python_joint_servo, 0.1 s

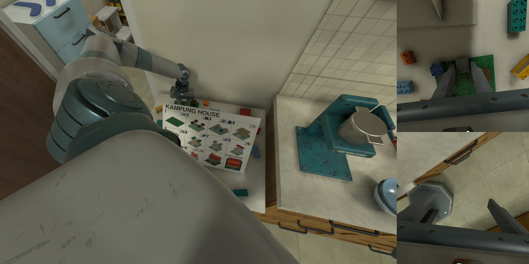R joints 122 64 -136 130 89 -69 61, 443 -359 311, 0 0 -100, 0 -100 0, 128. L joints 41 74 -79 85 86 -57 -126, 415 583 28, -10 -10 -99, -70 71 0, 39. Torso joints 830. Base. Head 51 59. Camera 97 54 800, 33 40 -85, 78 -63 0
right.servo_j([2.128, 1.125, -2.379, 2.275, 1.557, -1.198, 1.061])
right.gripper.move(0.128)
left.servo_j([0.708, 1.284, -1.371, 1.487, 1.501, -1.000, -2.196])
left.gripper.move(0.039)
torso.move(0.830)
base.move(0.000, 0.000, 0.000)
head.move(0.888, 1.021)

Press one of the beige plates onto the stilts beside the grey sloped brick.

left.servo_j([0.714, 1.298, -1.368, 1.506, 1.501, -1.010, -2.190])
head.move(0.886, 1.021)
